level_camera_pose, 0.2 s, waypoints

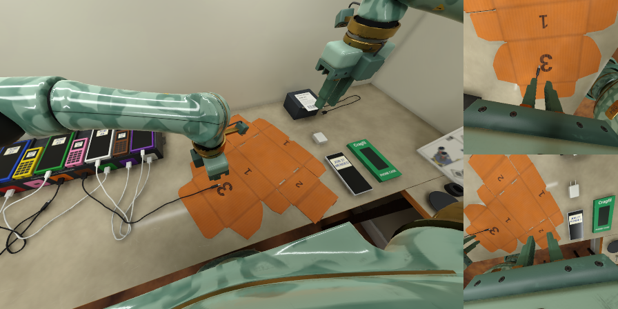R 227 235 312, 0 100 0, 96 0 28, 25. L -47 393 204, 0 100 0, 35 0 -94, 17. Base. Camera 1267, 0 83 56, 100 0 0
R557559328500600500596500528025 L488598301500600500535500406017 B500500500

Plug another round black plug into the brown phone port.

L488606301500600500535500406017
